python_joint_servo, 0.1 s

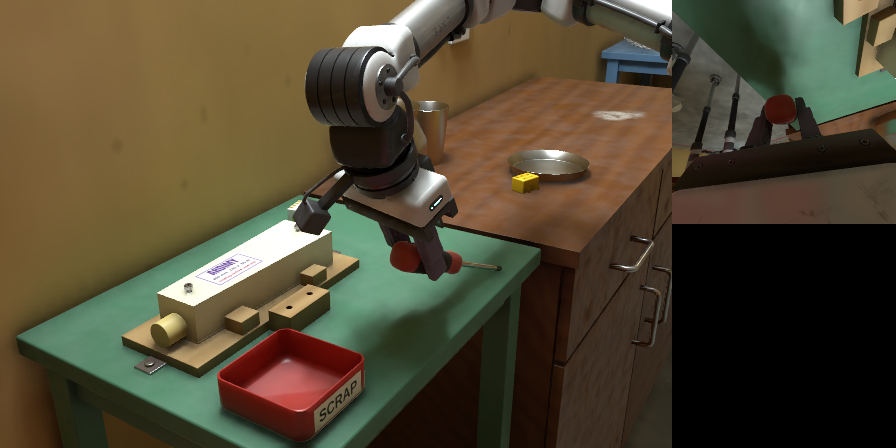R joints 21 108 -96 117 -71 103 -163, 572 164 848, -6 -44 -89, 97 -22 4, 32. Torso joints 536. Base. Camera 243 770 1179, 54 -75 -39, -82 -57 -3
arm.servo_j([0.366, 1.883, -1.678, 2.045, -1.245, 1.793, -2.844])
arm.gripper.move(0.032)
torso.move(0.536)
base.move(0.000, 0.000, 0.000)

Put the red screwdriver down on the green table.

arm.servo_j([0.348, 1.836, -1.716, 2.021, -1.284, 1.758, -2.856])
arm.gripper.move(0.021)
